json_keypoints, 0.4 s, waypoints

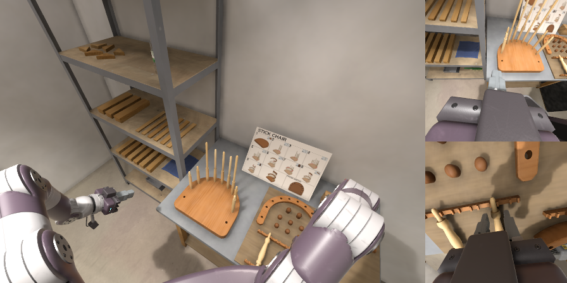R 197 -437 831, 0 0 -100, -71 -71 0, 34. L 510 223 1074, 50 -65 -57, -81 -59 -3, 0. Base. Camera 22 -18 1773, 71 -16 -69, -22 -98 0
{"right": {"points": [196.7, -436.6, 950.9, 215.9, -417.9, 830.9, 177.8, -456.1, 830.9]}, "left": {"points": [450.4, 301.6, 1143.0, 502.0, 217.5, 1073.9, 518.2, 229.3, 1074.5]}, "base": [0.0, 0.0, 0.000]}

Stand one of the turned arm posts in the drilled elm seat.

{"right": {"points": [197.6, -436.1, 927.1, 217.0, -417.7, 807.1, 178.9, -455.8, 807.2]}, "left": {"points": [451.0, 300.9, 1143.0, 502.4, 216.8, 1073.8, 518.9, 228.8, 1074.4]}}
